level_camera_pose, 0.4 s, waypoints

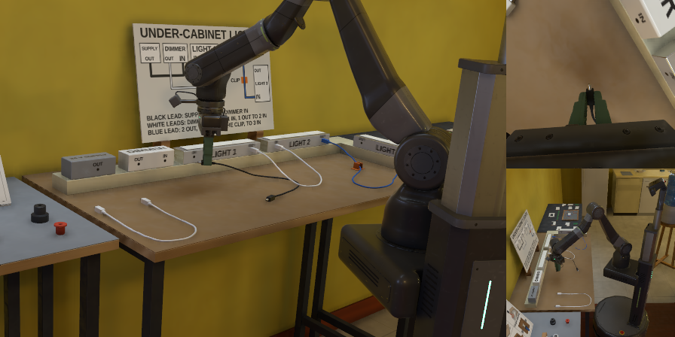R -82 407 1600, 1 100 0, -15 0 99, 11. Base. Camera 487, 2 25 97, 100 -8 0
R479602650501600500485500599011 B500500500

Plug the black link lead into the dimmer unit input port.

R467602650500600500550500587000
